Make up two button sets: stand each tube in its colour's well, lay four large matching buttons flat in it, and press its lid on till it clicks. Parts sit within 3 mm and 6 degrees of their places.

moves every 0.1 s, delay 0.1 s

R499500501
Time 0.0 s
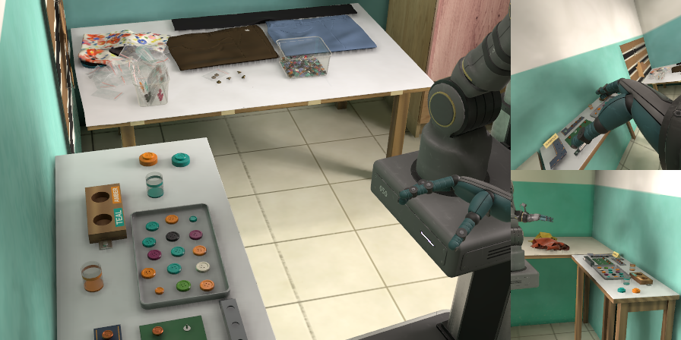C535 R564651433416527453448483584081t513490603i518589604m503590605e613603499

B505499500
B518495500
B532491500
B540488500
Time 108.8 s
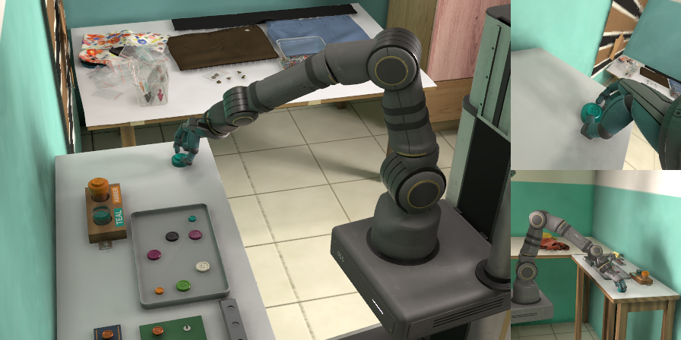C535 R464711561457588481459500591016t515520590i514559592m505537558e565637528

R490484484500497500500t500502500i501496499m500500497
R483484469500494500500
R476485456500491500500
R472486448500489500500
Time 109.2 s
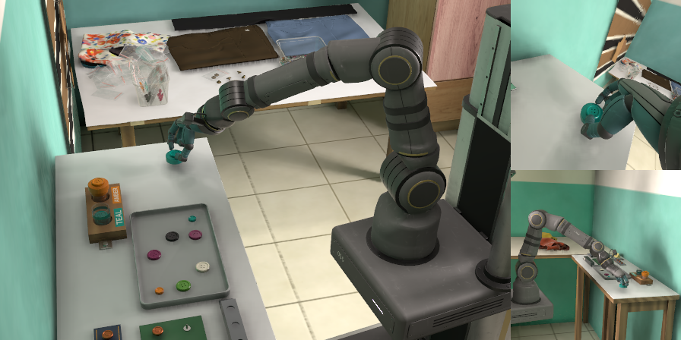C535 R459706551459588478453500588016t515519591i514559592m505537556e565637527

R470486445500488500500
R470486445500488500500t500503499i500495498
R470485445500488500500t500504499m500501499
R471486446500488501500i501494498
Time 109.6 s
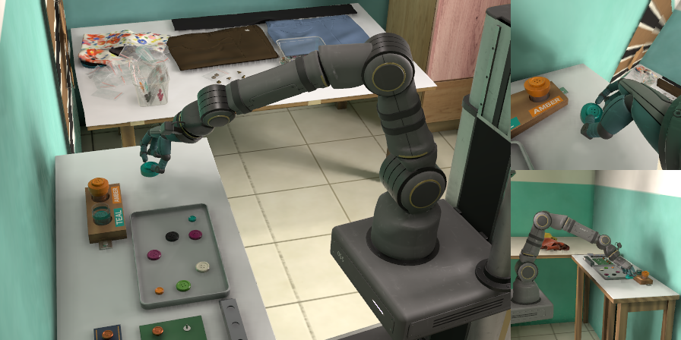C535 R449701533462589473442500581016t515519591i514558592m505537555e559640523

R472487449500488501500t500505498m500501498
R476492456499490500500t500506498i501493497
R480497465499493500500
R488500479m500500499
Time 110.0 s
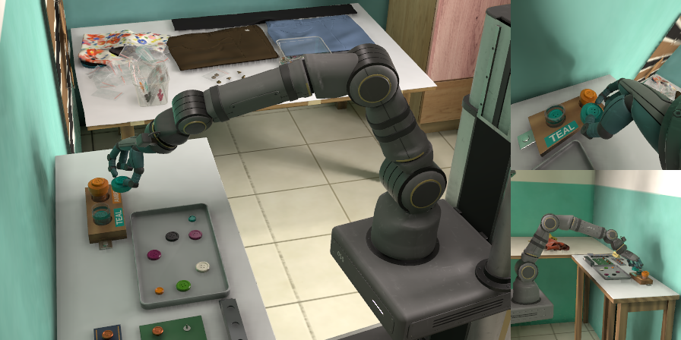C535 R439697513467589468430500572016t515520591i514558592m505538553e551643520

hold
Rt500504499i501495498
Rt500502499i501497498m500500501
Rm500499502
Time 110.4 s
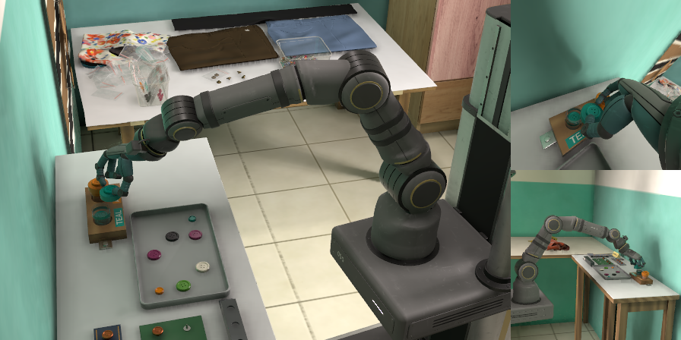C535 R437697510467588467430500571016t515519591i514558592m505538553e550644519

hold
Ri500496499m500500502
hold
R500500501
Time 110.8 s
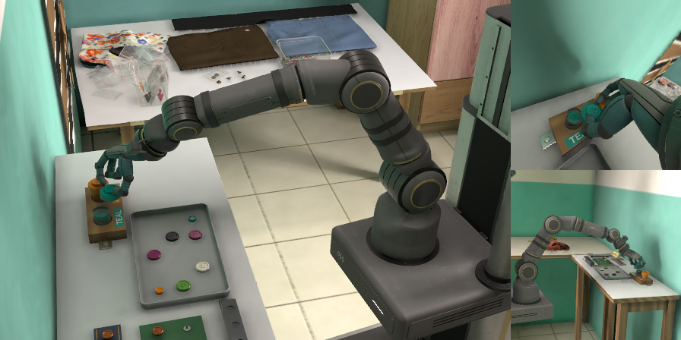C535 R437697511467588467430500571016t515520590i514559592m505537555e550644519

hold
hold
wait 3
R496500494
R492500487
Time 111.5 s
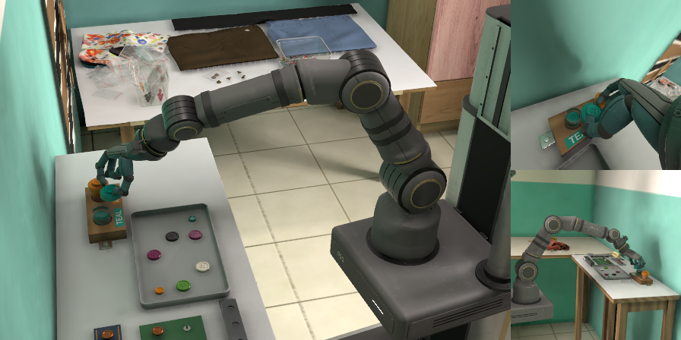C535 R437697510467588467430500571016t515520590i514559592m505538556e550644519

R489501483
R490501484
R494502490
R497503496
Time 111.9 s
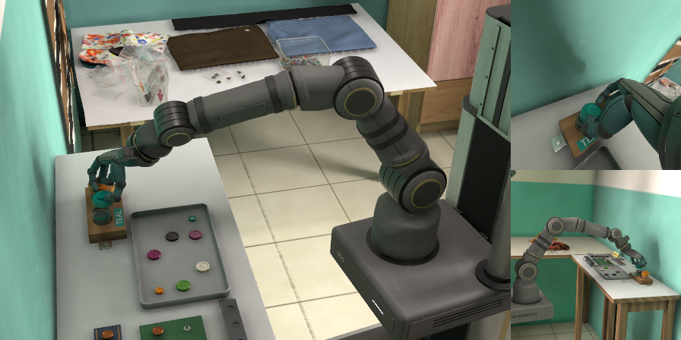C535 R434698505467588467430500571016t515520590i514559592m505538556e546647516

R499504500
R500505500
R500505500
R500505501
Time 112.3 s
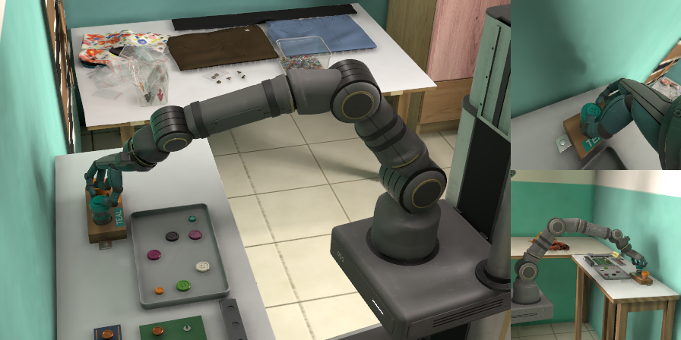C535 R433699504467588467430500571016t515520590i514559592m505538556e546647516

R500505501
R500505500
hold
hold
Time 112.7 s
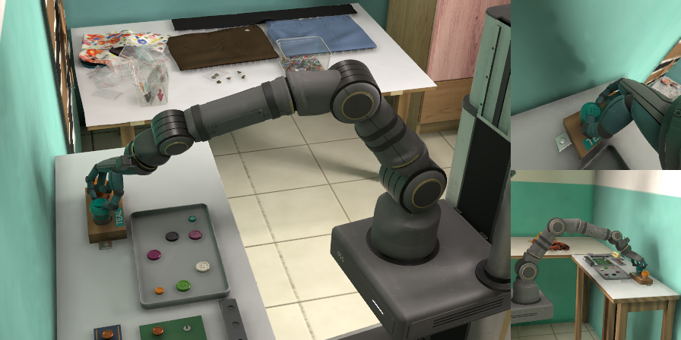C535 R433701504467588467430500571016t515520590i514559592m505538556e546647516

R500500501
hold
hold
R499500500506500495500
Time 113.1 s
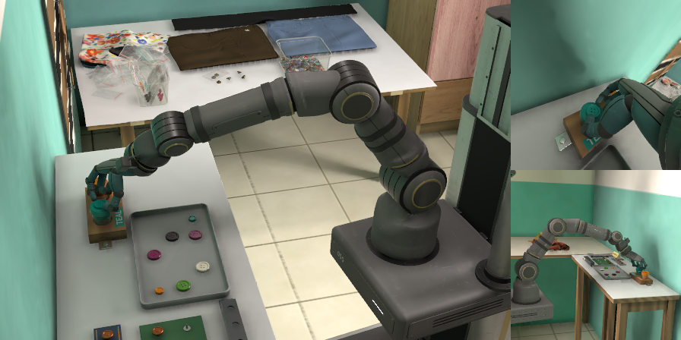C535 R433701505467589467430500571016t515520590i514559592m505538556e546647516

R499500500511500490500
R498500499514500487500
R499500499513500486500
R499500499513500486500
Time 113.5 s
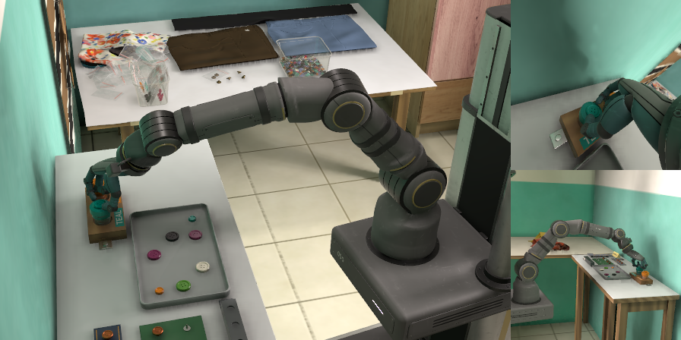C535 R434702505480596481430500571016t515520590i514559592m505538556e540652513

R499500499513500487500
R499504500509500492500t499502500i500498499
R500508500504500496500t499501500i500499500
R500510501
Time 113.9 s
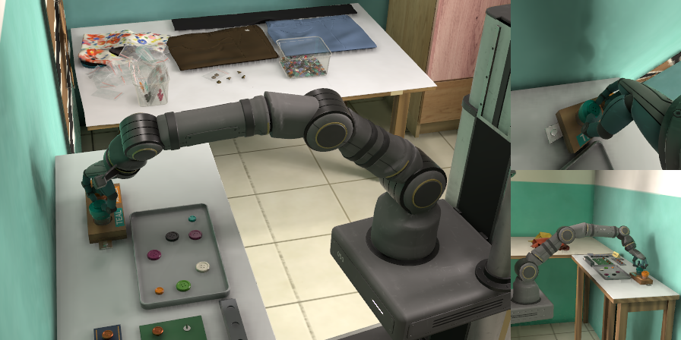C535 R434702505492599493430500571013t515521589i515555591m505538556e534658510

R499513501t500501500i500499500
R499515501i500498499m500500499
R499517501t499502501i500497500m500500498
R498518502t499502501
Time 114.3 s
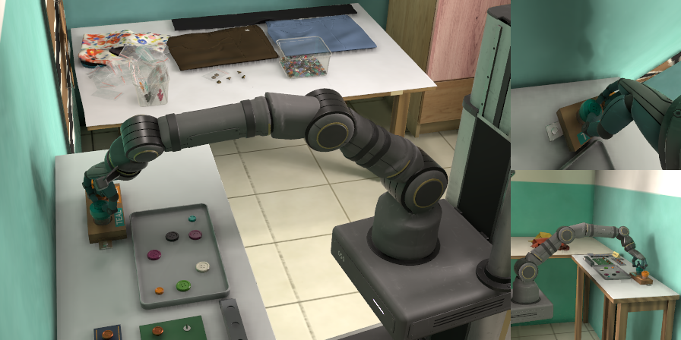C535 R434703505491599492429499571012t515523588i515556589m505538554e534658510

R498517502t499503501i500495500m500500498
R498513502
R498507502i501494500
R498502502
R498497501
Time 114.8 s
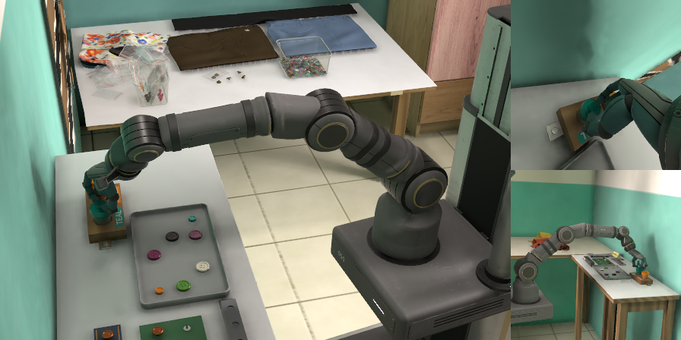C535 R434702505492599493430500571011t515523589i515556590m505538553e534659510

R499495501498500502500
R500494502497500504500t500504499e506490507
R500493502497500504500t500502499i500497499
R500493501t500500499i500499499m500500501
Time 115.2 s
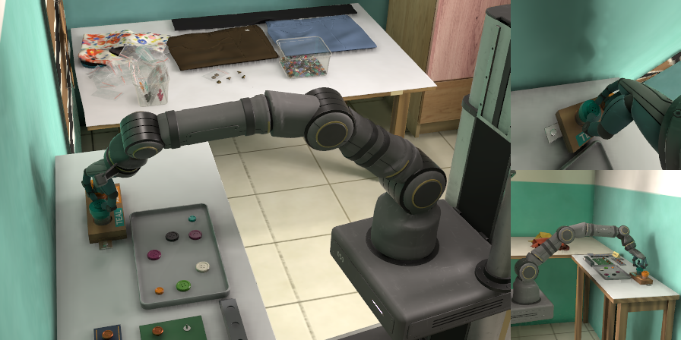C535 R434701505490599490430500571011t514523590i515555591m505538553e536656512

Rm500500502
hold
Rt500502500i500497500m500500502
hold
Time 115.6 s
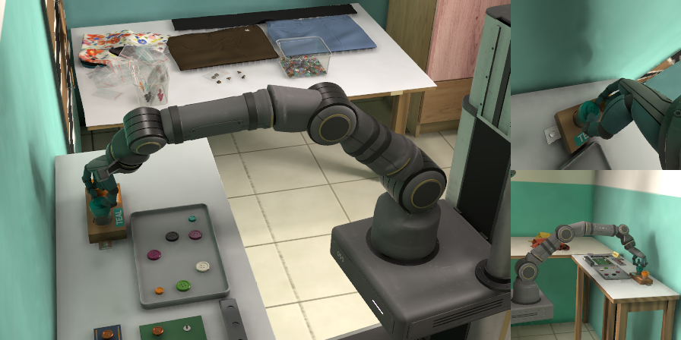C535 R434700505489599490430500571012t514522590i515555591m505538555e536656512

hold
Rt501503499
Ri501496499
hold
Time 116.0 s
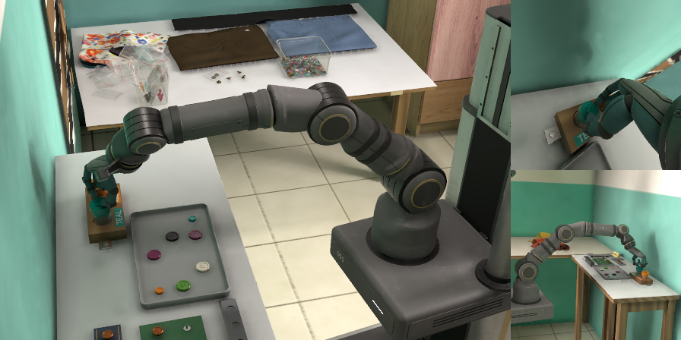C535 R434699505489599490430499571011t515523590i514555592m505538556e536656512

hold
hold
R500502501
R500505501
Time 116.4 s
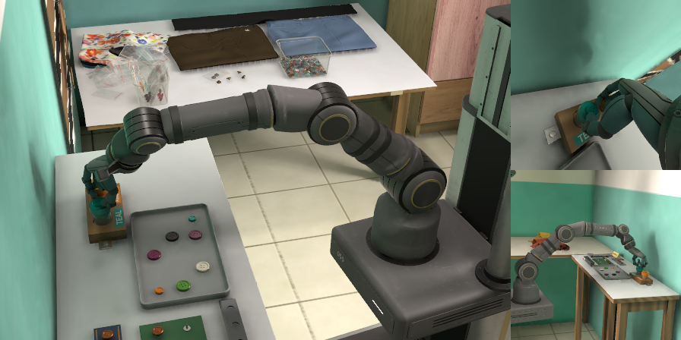C535 R434700505489599490430499571011t515523591i515555592m505538556e536656512

R500506501
R500507500500499499500
R500506500500492499500t500503499i500496498
R499506500500486499500t500504499
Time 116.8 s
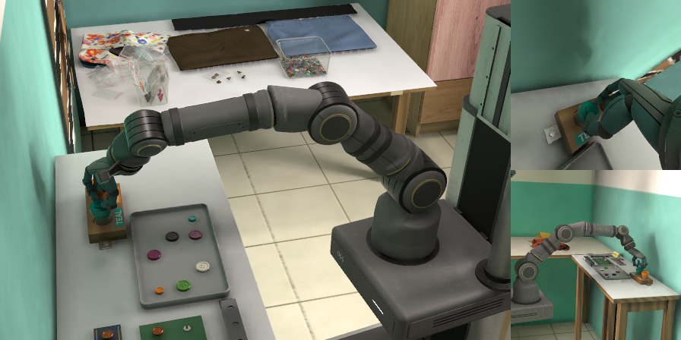C535 R434701505489599489427500569011t515523590i515555592m505538556e536655513

R499505500500488500500t500505498i501495498m500500499
Ri501494498m500500498
Rt499506498
Rt499507498i501493498m500500498
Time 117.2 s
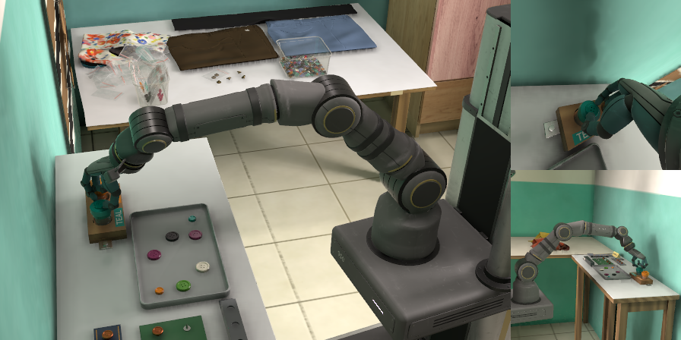C535 R434701505490599488421499561011t516523590i515555591m505538554e538654515

hold
Rt500505498i501495498
R499504500t500502499i500498499m500500501
Rt500499500i500501500
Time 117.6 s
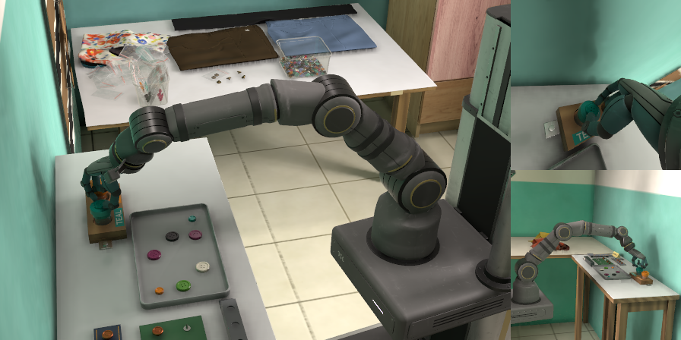C535 R434701505490599488421499561011t515523590i515555591m505538553e538654515

R499502500t500498500i500501500
R499501500t500497500i500502500
R499499500t500497500i500503500
R500495500t499494500i499506500m500500501
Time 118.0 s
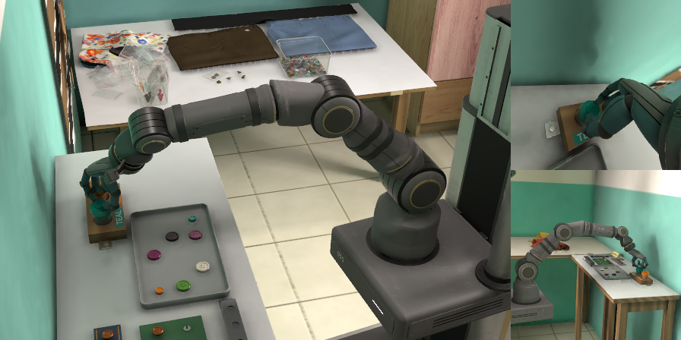C535 R434701505490599488421500561015t515520590i515557591m505538554e537654515

R501486501t499494500i499507500m500499504
R504477501t498495500i499506500m500499506
R512471503m500499506
R521468504m500500504
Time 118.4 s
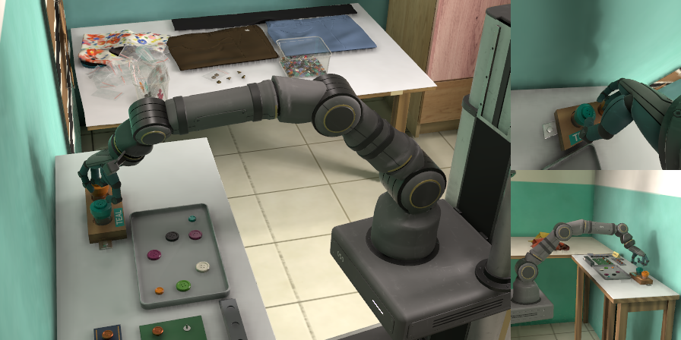C535 R437693506490599488421499561024t513514590i513564591m505536560e539652515

R530466505
R534466505m500500501
R530472505m500500501
R522479504500500499500
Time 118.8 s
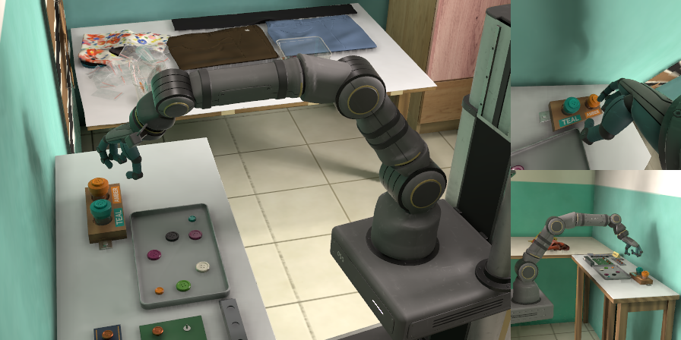C535 R448681507490599488421499561024t513514590i513565591m505536562e550644518

R511489503
R504495501
hold
hold
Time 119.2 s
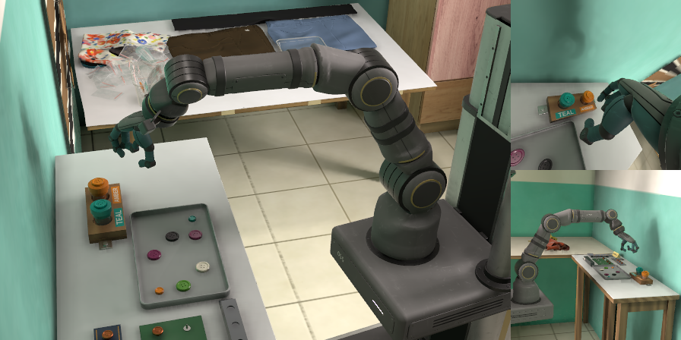C535 R450679508491599488421500561024t513514590i513565591m505536562e553643519

hold
hold
hold
hold
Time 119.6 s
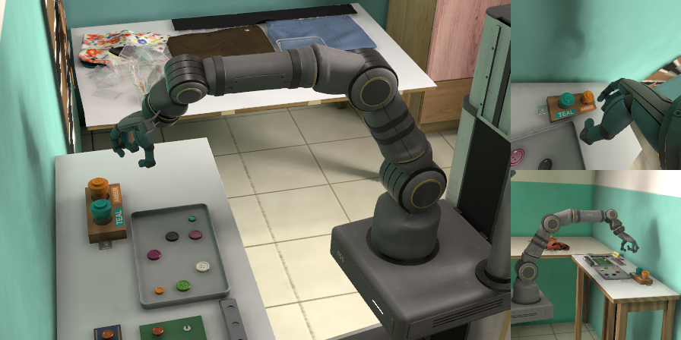C535 R450679508491599488421500561024t513514590i513565591m505536562e552643519

hold
hold
hold
hold
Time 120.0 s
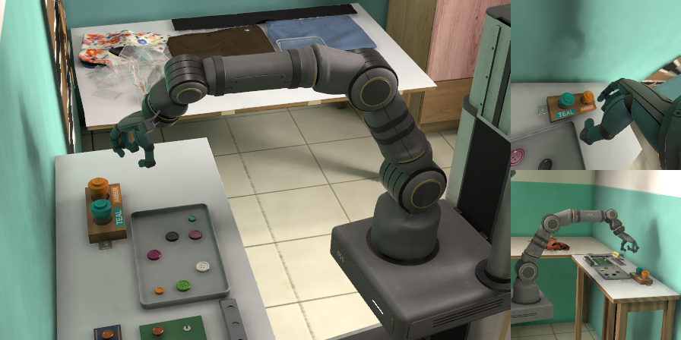C535 R450679508491599488421500561024t513514590i513565591m505536562e552643518

done
